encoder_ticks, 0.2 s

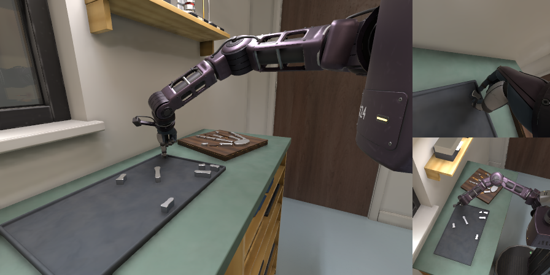R joints 98 28 -131 71 71 -68 115, 612 -261 29, 0 0 -100, 48 -88 0, 12, tips 13 22 105, 13 56 105, 5 37 62, -8 34 55, -18 33 50. Torso joints 630. Base. Camera 229 302 260, 35 -90 -26, -93 -36 -2
3158,2365,556,2859,2855,1276,3356,12,13,22,105,13,56,105,5,37,62,-8,34,55,-18,33,50,630,0,0,2048

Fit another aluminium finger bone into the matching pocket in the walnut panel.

3151,2363,556,2855,2852,1279,3360,11,12,22,105,13,56,105,5,37,62,-8,34,55,-18,33,50,630,0,0,2048
